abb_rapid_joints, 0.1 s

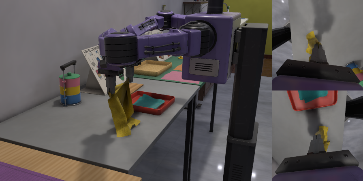R joints 96 16 81 103 -56 -98 26, 410 27 202, 0 0 -100, -100 0 0, 2. L joints 89 64 86 125 -60 -105 4, 411 214 200, 0 0 -100, 100 0 0, 2. Torso joints 820. Base. Camera -155 1262 577, 38 -88 -30, -92 -40 1
T_ROB_R: MoveAbsJ [95.7,16.4,80.7,102.8,-56.5,-97.7,25.5], vmax, fine, tool0;
T_ROB_R: g_MoveTo 1.9;
T_ROB_L: MoveAbsJ [89.5,63.6,85.9,125.0,-60.0,-104.5,4.2], vmax, fine, tool0;
T_ROB_L: g_MoveTo 2.1;
Set_torso [819.7];
Set_base [0.0,0.0,0.0];

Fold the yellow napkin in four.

T_ROB_R: MoveAbsJ [91.9,15.6,80.5,97.2,-59.8,-97.0,21.1], vmax, fine, tool0;
T_ROB_R: g_MoveTo 1.7;
T_ROB_L: MoveAbsJ [86.8,60.3,85.2,119.1,-64.0,-101.2,0.4], vmax, fine, tool0;
T_ROB_L: g_MoveTo 0.9;
Set_torso [824.9];
Set_base [0.2,0.0,0.0];
